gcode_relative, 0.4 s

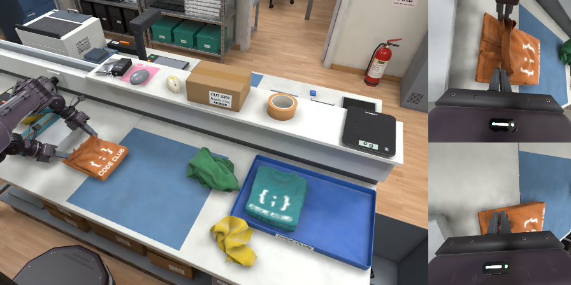R 542 -46 45, 15 -50 -85, -4 -87 50, 5. L 391 -38 47, 55 -44 -71, -4 -86 50, 3. Base. Camera -117 -942 975, 64 29 -72, 40 -92 -1

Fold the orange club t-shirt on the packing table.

T1 G91 G1 X0.0 Y0.0 Z0.0 A0.0 B0.0 C0.0 S19.6
T2 G91 G1 X1.2 Y1.2 Z-0.3 A0.0 B0.0 C0.0 S8.8
